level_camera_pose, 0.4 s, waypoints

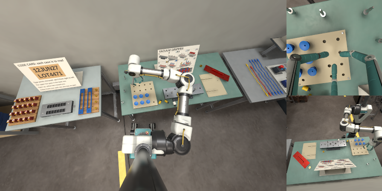R -64 826 451, 0 100 -1, 51 1 86, 35, tips 0 -24 199, 20 12 199, -20 12 199. Base. Camera 958, 0 93 36, 100 0 0
R484706363500600499551501586035t500500500i500500500m500500500 B500500500

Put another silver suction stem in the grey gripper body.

R450714354500600499552500585035
